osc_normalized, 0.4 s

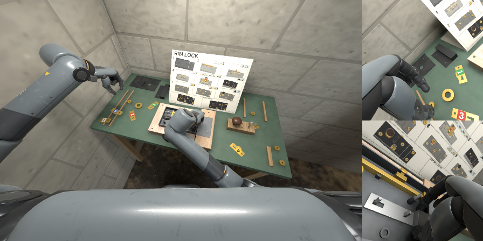R 454 -78 906, -2 -16 -99, 86 -51 7, 11, tips 15 27 124, 25 65 125, 6 45 63, -14 43 56. L 563 300 1053, -1 1 -100, -91 42 1, 11, tips 17 -27 124, 25 -65 125, 6 -44 75, -13 -40 67. Base. Camera 121 -1 1452, 55 -1 -84, -1 -100 0

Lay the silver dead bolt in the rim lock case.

[0.000, 0.000, -0.002, 0.000, 0.000, 0.000, 0.63, -0.010, -0.076, 0.011, 0.004, 0.077, 0.015, 0.000, -0.003, 0.013, -0.001, -0.001, 0.011, 0.000, 0.000, 0.000, 0.000, 0.000, 0.000, 0.78, 0.000, 0.000, 0.000, 0.000, 0.000, 0.000, 0.000, 0.000, 0.000, 0.000, 0.000, 0.000, 0.000, 0.000, 0.000]
